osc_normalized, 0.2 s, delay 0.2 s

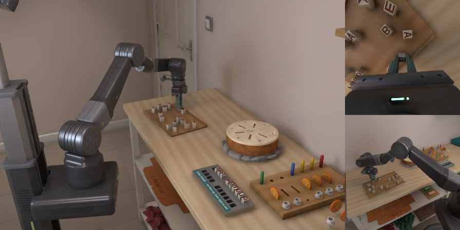R 475 583 37, 0 0 -100, 38 93 0, 19. Base. Camera 340 -1179 802, 5 91 -42, 100 -7 -4

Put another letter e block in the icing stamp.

[0.008, -0.074, 0.117, 0.000, 0.000, 0.000, 0.78, 0.000, 0.000, 0.000]
